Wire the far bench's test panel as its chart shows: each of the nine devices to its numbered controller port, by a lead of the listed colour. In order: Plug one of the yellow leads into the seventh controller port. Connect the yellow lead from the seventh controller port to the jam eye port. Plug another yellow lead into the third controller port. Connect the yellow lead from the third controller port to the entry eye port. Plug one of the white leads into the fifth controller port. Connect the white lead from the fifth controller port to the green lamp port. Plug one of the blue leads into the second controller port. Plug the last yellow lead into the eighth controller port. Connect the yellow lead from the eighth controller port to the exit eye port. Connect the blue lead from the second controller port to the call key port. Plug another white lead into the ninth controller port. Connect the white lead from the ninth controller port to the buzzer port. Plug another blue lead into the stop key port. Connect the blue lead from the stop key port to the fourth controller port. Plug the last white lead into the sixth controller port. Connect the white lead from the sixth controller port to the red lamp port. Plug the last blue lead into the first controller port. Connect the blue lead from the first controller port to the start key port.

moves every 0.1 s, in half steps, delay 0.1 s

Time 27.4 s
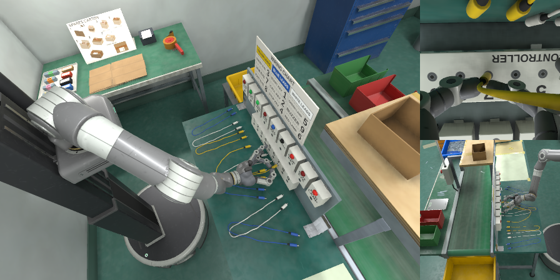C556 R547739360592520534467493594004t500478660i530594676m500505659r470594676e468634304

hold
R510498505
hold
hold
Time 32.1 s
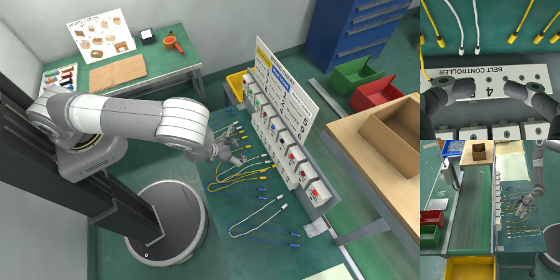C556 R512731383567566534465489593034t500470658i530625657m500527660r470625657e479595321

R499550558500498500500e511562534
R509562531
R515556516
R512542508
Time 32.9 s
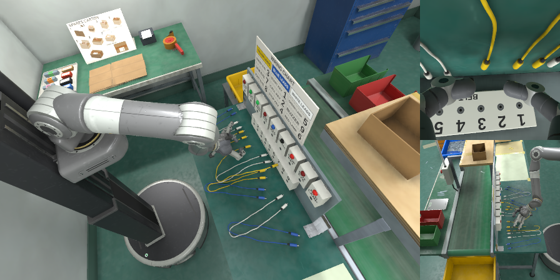C556 R513748397566567535463489592034t500470658i530625657m500527660r470625657e482613333

R524522508500494500500t500504500m500496500
R545544513500488500500t500505500m500495500
R542548514500488500500m500495500e498534511
R525538510500488500500t500504500m500495500
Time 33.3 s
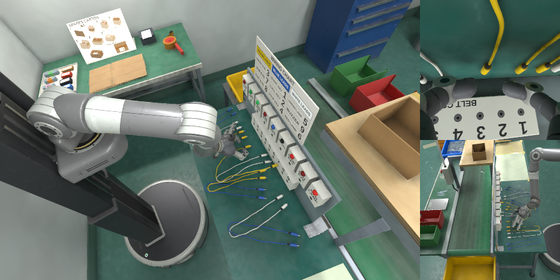C556 R518753399565566538459489590029t500472658i530625657m500525660r470625657e482616336

R510524505m500495500
R503512503t500503500m500495500
R501508502t500503500m500495500
Rt500503500m500495500
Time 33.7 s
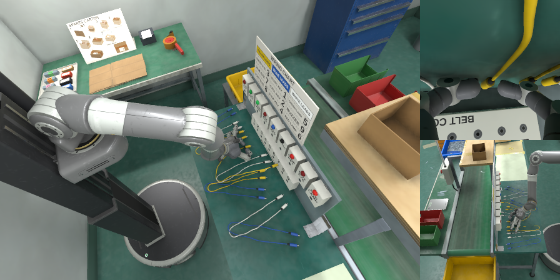C556 R521758401563566541454489588021t500476658i530625656m500520660r470625657e481620337

Rt500503500m500495500
R497506503t500504500m500495500
Rm500495500
R497504503500500500500t500504501m500495500
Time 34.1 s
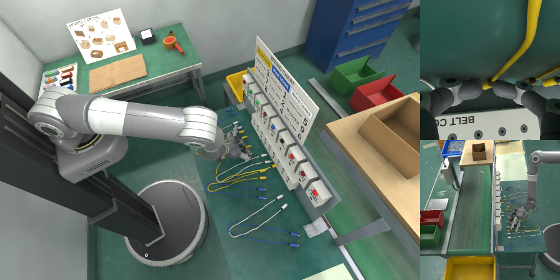C556 R522758400562566541454489588012t500479657i530626655m500514660r470625657e481620337

R497496503t500504501m500495500
R496488500t500501501m500498500
R490476495t500504498i500497503m500493496r500497502
R481468488t500504497i500494505m500492495r500495504
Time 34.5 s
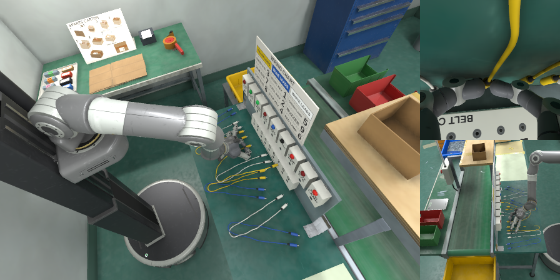C556 R521757401562567541454488588005t500482659i530625657m500510661r470625657e482619337

R470464482t500505497i500493506m500491495r500493506
R462466480t500506497i500494505m500490495r500493506
R475478486t500507496i500493505m500489494r500492506
Ri500494504r500493505
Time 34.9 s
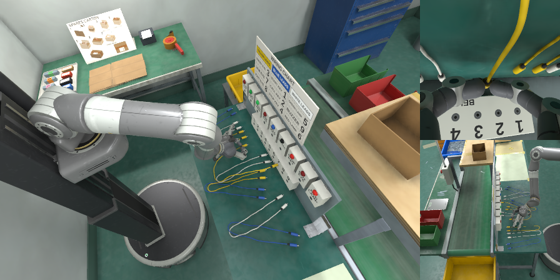C556 R516751398562567541454489588005t500481659i530619662m500510661r470620661e482612333

R501500502i500495504m500488493r500495504
Rt500508495i500492505r500493505
Ri500492505m500487492r500493504
Rt500509495m500486492r500496503
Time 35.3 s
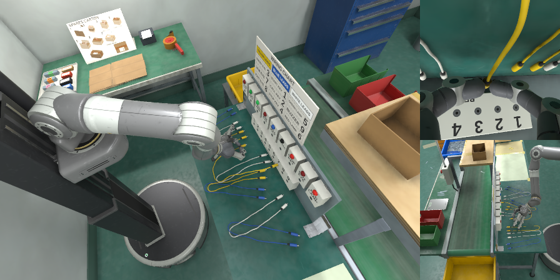C556 R514749397562566541454489588005t500481659i530612667m500510661r470611668e482612332

R501484497i500493504m500485491r500495503e500486494
R502458495499504498500t500510494i500492504r500494503e500462489
R504430494497506499500i500492504r500498501
R505412492497506499500i500494503r500497501e497418497
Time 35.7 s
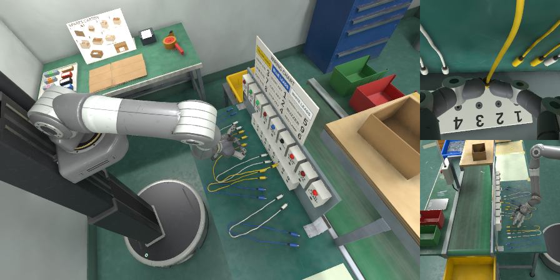C556 R514745396563566540455489589005t500481659i530602673m500509661r470604673e482608331

R510404492497508497500i500496502m500484490r500496502e492410490
R514398492497508497500t500512493m500482489r500496502e486404497
R524406495497508497500i500499500m500481488r500496502e484406508
R540424504t500513492i500501499r500498500e483422513
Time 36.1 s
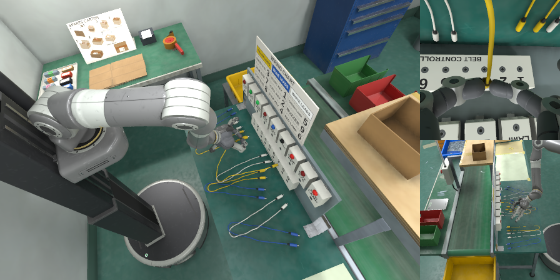C556 R516723394566566535460492591005t500481659i530596676m500509661r470600674e480588330

R549444511i500503498m500480487r500500499
R545466511500502500500t500514491i500504498r500502499
R531482508t500512493i500500501m500482489r500499500
R513494506t500510494i500497502m500486491r500497502
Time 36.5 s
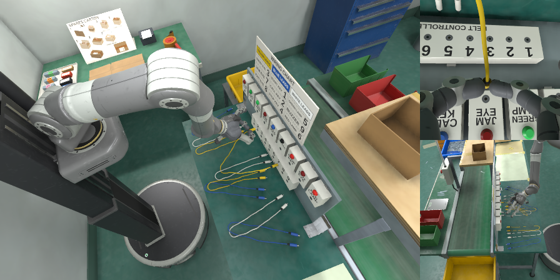C556 R524711395568566533462493592004t500481659i530597674m500509661r470598674e477574334

hold
hold
Rr500498501
R505492502
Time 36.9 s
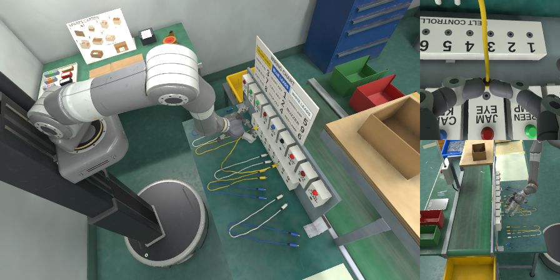C556 R527710396568566533462493592005t500481659i530596676m500509661r470596676e477574335

R516480509501498497500
R522478513
R521486511
R515496507e500496504
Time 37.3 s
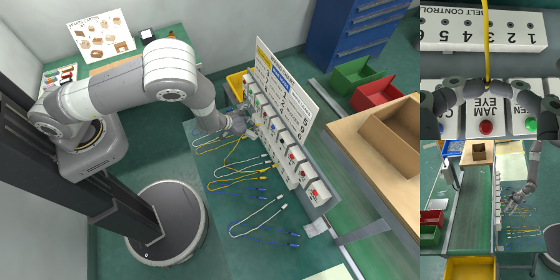C556 R531706398568565534461493592005t500481659i530595676m500509661r470595676e476571335

R512500504e501502497
R510500503e501502497
R507500502
R505500502502500493500t500511493i500499500m500484490
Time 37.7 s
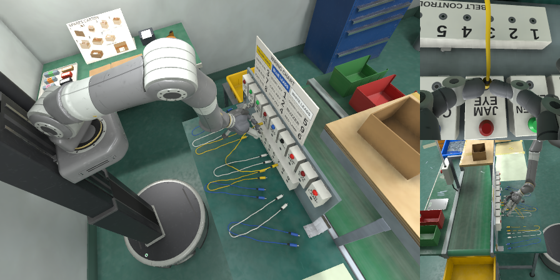C556 R533706399568565534461493592005t500481659i530595676m500509661r470595676e476571336

R505502502507502480500
R503502501513504472500t500510494m500485491
R502502499514504469500t500512493m500483489e515584460
R500502500513506467500t500513492m500480487
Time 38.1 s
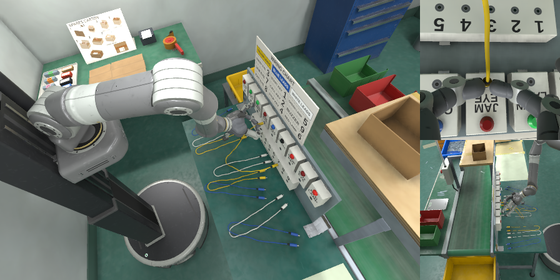C556 R534706399578552536462493592005t500482659i530594676m500509661r470595676e478580332

R501502502513506467500t500515491m500478485
R503502501513506467500t500517489m500475482
R502502499513506465500t500518488m500473480
R504502500509504473500t500519487m500472479
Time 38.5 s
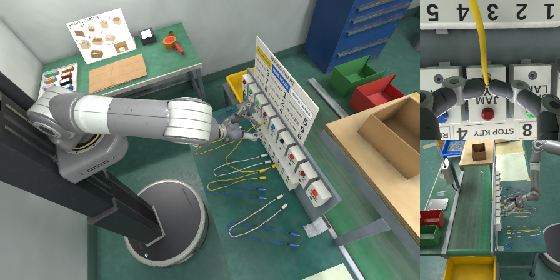C556 R534706399589528536465492593004t500482659i530594676m500509661r470595676e480599325

R508502503
R512498504t500518489m500474482
R515498505t500519487m500472479
R517500506
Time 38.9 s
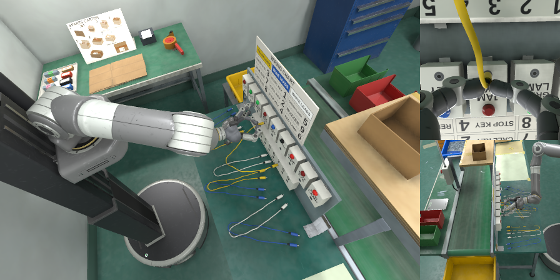C556 R534706399592519535466493594004t500482659i530594676m500509661r470595676e480609323

R522500507
R522500507
Re500500500
R512498504
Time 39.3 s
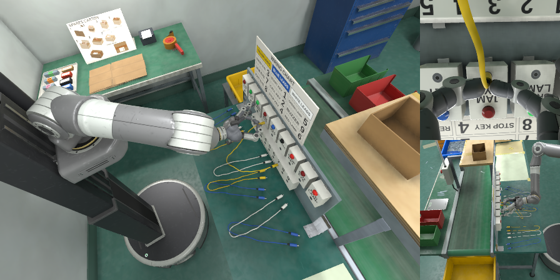C556 R535706400592519535466493594005t500482658i530594676m500510661r470595676e480609324

R507500502
R502500499
R499500498
R499500498
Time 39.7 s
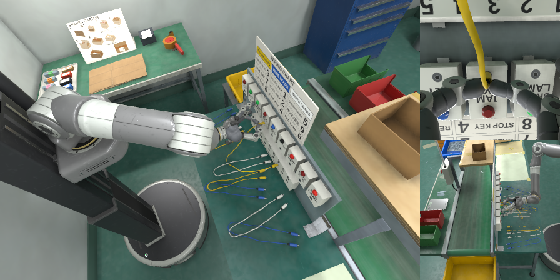C556 R535706400592519535466493594004t500482659i530594676m500510661r470595676e480610323

Rt500518488m500473480r500499500
Rt500514491i500497502m500478485r500497501
Rt500511493i500494502m500483489r500495502
Rt500509495i500497501m500485491r500497501
Rt500505498i500500499m500492496r500499500
R502500499t500501500i500504498m500499500r500502499
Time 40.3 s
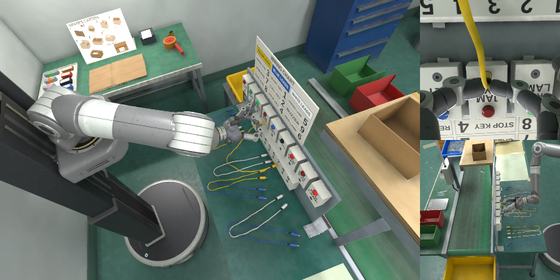C556 R535706400592519535465493594004t500482659i530590678m500509661r470590678e480609323

R504500500t500499500m500501500r500503499
R503498501t500497500m500503500
R497496499497500508500t500495500i500501500m500504500
R490494495491500522500t500492499i500509496m500511499r500509496
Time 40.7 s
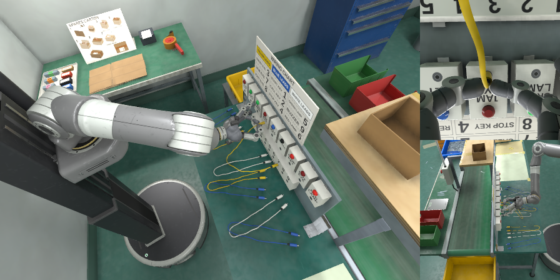C556 R535706400591520535466493594007t500480659i530593676m500511661r470593677e480609323

R476488494489500532500t500487500i500515492m500517499r500517491
R464484490487500535500t500491500i500521488m500514499r500520488
R454486485490500530500t500495500i500517489r500516490e489414504
R444490481495500521500t500499499i500512492m500503500r500514490e487446488
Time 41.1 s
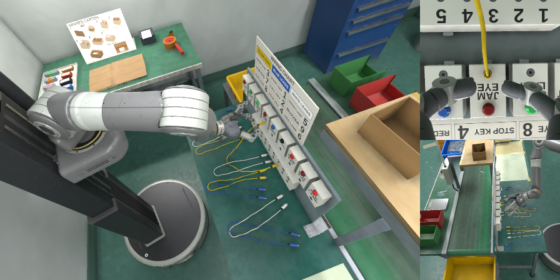C556 R531704398585540533467493594031t500471659i530607670m500525660r470607670e480591326

R432494472497500516500i500509493r500510492e487466477
R419494467499500515500t500501500r500508493e485470471
R410504472499500515500i500506496r500505496e490482480
R407522492498498518500i500504497e499504492
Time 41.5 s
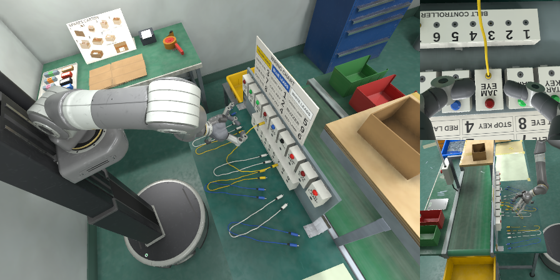C556 R513703391578554532468490594034t500470658i530621660m500528660r470622659e477582321

R420542520496494517500e511528513
R440560546497494514500e522554541
R465574560498494511500e524570553
R487582561497494510500e521570556
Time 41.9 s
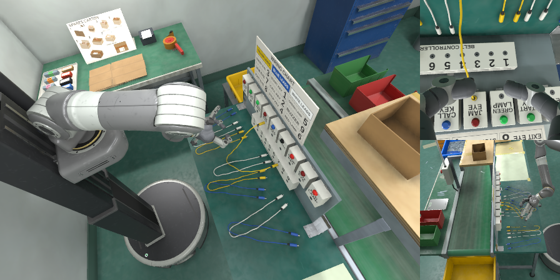C556 R498711395571562533466489593034t500470658i530624657m500528660r470624657e479588324

R509586552497496508500e516566554
R531588542e511566545
R542586533
R546580525
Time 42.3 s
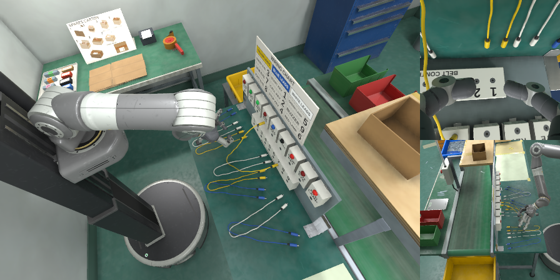C556 R500733408567566534464489593034t500470658i530624657m500528660r470624657e482604336

R540566521e500546528
R532550516e498536518
R521530509e499518509
R508512503
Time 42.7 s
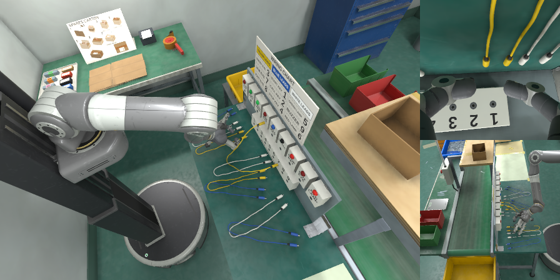C556 R508746412567566534464489593034t500470658i530624657m500528660r470624657e482615343

hold
hold
hold
R520522507500502500500t500505500m500495500
R538544516500504500500
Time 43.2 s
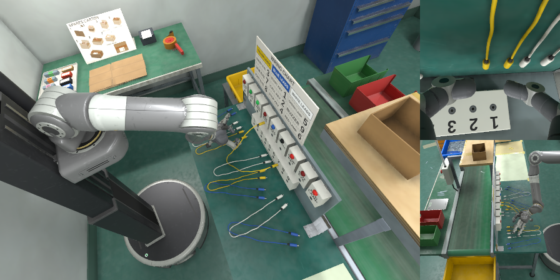C556 R509748413567566534464489593034t500470658i530624657m500528660r470624657e482617343

R536548516500506500500m500495500
R526538512501506502500t500503500m500495500e494534517
R512524504t500503500m500495500e496522506
R504512500m500495500e498512505
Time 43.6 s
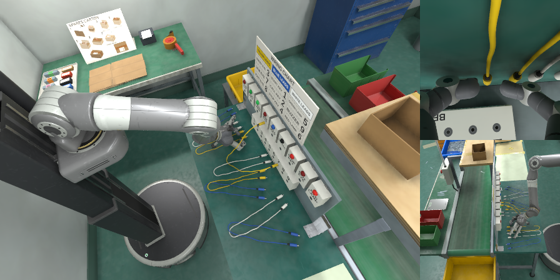C556 R516757416568566531468489594024t500475658i530624657m500522660r470624657e481624349

R500506500t500503500m500495500e499506503
Rt500503500m500495500e499506503
Rt500504500m500495500
R499506503t500504500m500495500
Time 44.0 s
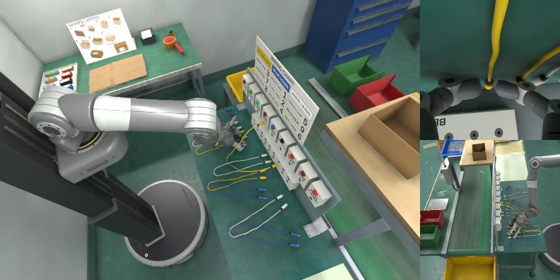C556 R517758416568566531468488594016t500477658i530625656m500517660r470624657e481625349

Rt500504500m500495500
R497504503t500504501m500495500
R496496501t500504501m500495500
R494488500t500499500m500499499
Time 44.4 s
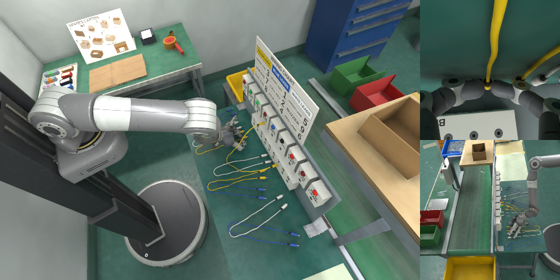C556 R517759416568567532468488594007t500481657i530625656m500511660r470624657e481625349

R488476496t500506496i500496503m500489493r500497503
R479468491t500511492i500493506m500482487r500493506
R469464486t500509494i500493506m500487491e504476477
R461464487i500492506m500486491r500492506e503480473
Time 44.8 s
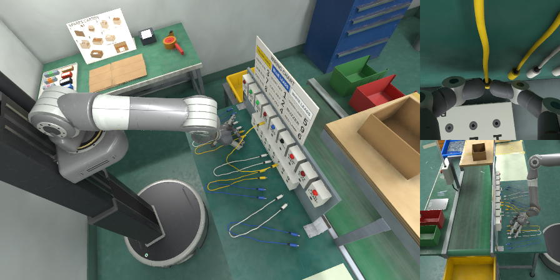C556 R514754415567567532468488594005t500481658i530622659m500510660r470622659e482621348

R473476491t500511493i500492506m500484489r500492506
Rt500512492i500492506m500481487r500492506
Ri500492505m500482488r500492505
Rt500508494i500492505m500487492r500492505
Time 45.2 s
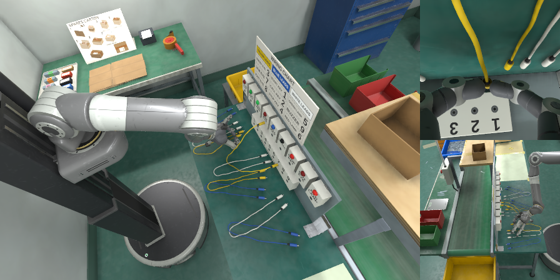C556 R509749413567567532468488594005t500482658i530613666m500510660r470613667e482618344

Rt500508495i500492505m500488493r500492505
R497496499i500492505r500492505
R484478491i500492504r500493504
R466456485
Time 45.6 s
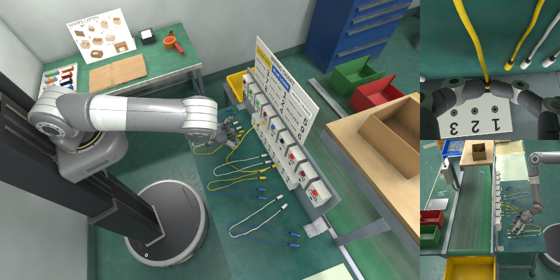C556 R509749413568567531468488594005t500482658i530604672m500510660r470604672e482618344

R452436475i500496502e502458465
R449430466499500498500t500510494i500496502m500485491e500456460
R462436444497498497500t500512493i500497501m500483489r500499500e497450452
R485450427496496495500t500513491m500480487e493446443
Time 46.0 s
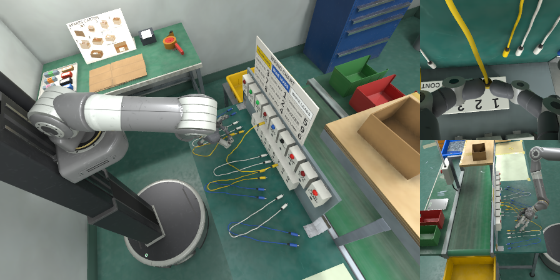C556 R499736407568567531468488594005t500482658i530597676m500510660r470599675e482609337

R522480423498494494500t500515490m500478485r500499500e492456450
R554510435496494495500t500517489m500475483r500497501e494474472
R577530473497496497500t500516489m500476483r500496501e500496500
R587540510t500513491i500499501m500480487r500496502e505514526
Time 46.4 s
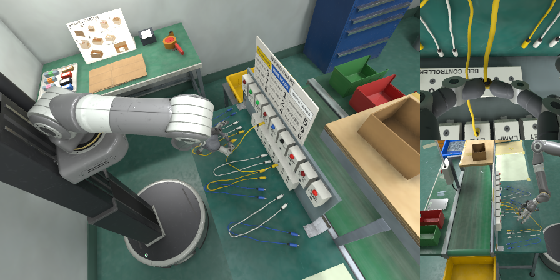C556 R503731392569565532464492593005t500482658i530594676m500510660r470597675e481600328

R583542528t500517490m500475483r500498501e508520538
R572536533t500518489m500473481e507522540
R557528526t500519488m500472479e506518534
R539518517t500520488i500501500m500471479r500501500e505512524
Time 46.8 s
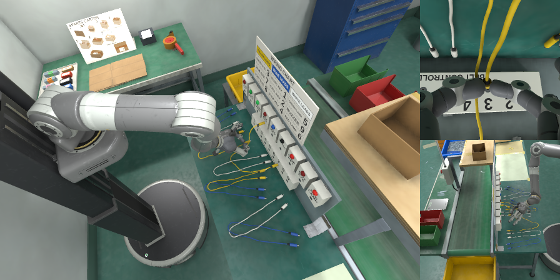C556 R521740396569565533463493593005t500482659i530594677m500510660r470594677e482605335

R521508509
Rt500519489i500500499m500473481
Rt500516491i500498500m500477485r500497501
Rt500512493i500496501m500481489
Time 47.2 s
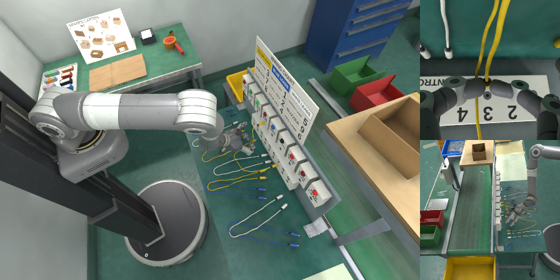C556 R526742399569565532463493593004t500482660i530594677m500510661r470595677e483606338

R503498501t500511493m500483490
R512488504501500497500i500500501
R522478507500500496500i500502500r500501499
R524480508501500497500
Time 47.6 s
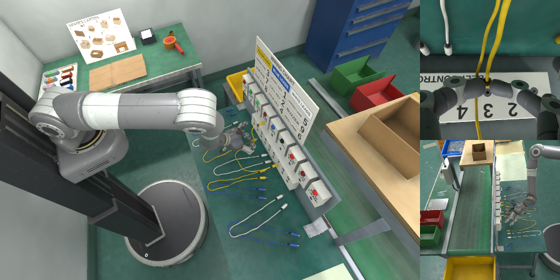C556 R528741399569564533463493593004t500482660i530592678m500510662r470592678e483606338

R520490507
R513498506i500501499r500502499
R510500503
R507500502
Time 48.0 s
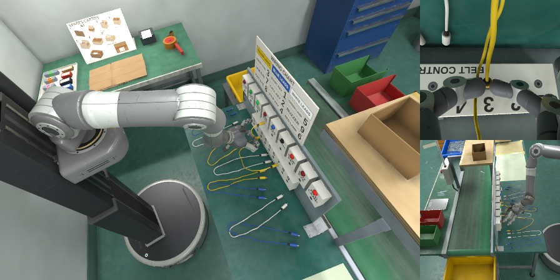C556 R532739401570564533463493593004t500482660i530594677m500510662r470593677e483604339

R507500502501500497500
R507500502505502485500
R504502500510504475500t500513492m500481488r500501500e495562465
R503502501510504470500t500515491m500478486
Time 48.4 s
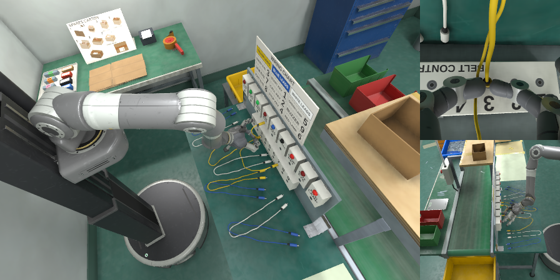C556 R533739401574558534463493593004t500482660i530594676m500510662r470594676e483606339

R501500502511504468500t500516489m500475483
R501502504511504468500t500518488m500473481
R501502504512504470500t500520487m500471479
R501502504512504470500t500521486m500470477
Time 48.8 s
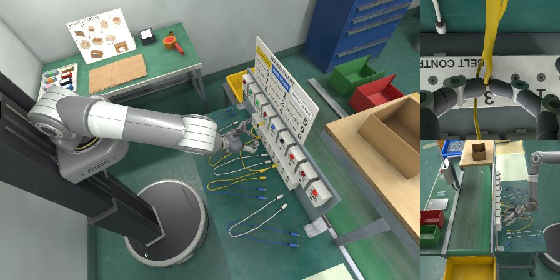C556 R533739401586537535465493593004t500482660i530594676m500510661r470595676e480624332

R501502504512504470500
R506502504507502480500
R510500505
R515498505
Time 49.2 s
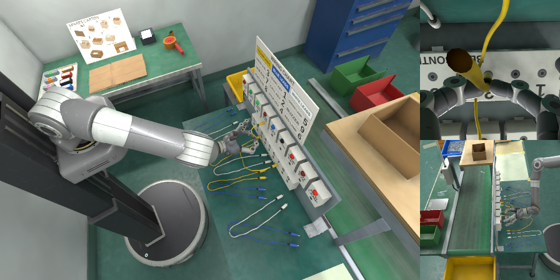C556 R533739402592519535466493594004t500482660i530594676m500510661r470595676e476639330

R517498506e499500503
R520498507
R522498507
hold
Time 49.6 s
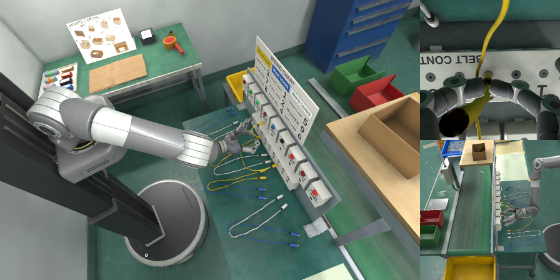C556 R534739402592519535466493594004t500482659i530594676m500510661r470595676e475639330

hold
R511498502
R506498500
R504498499
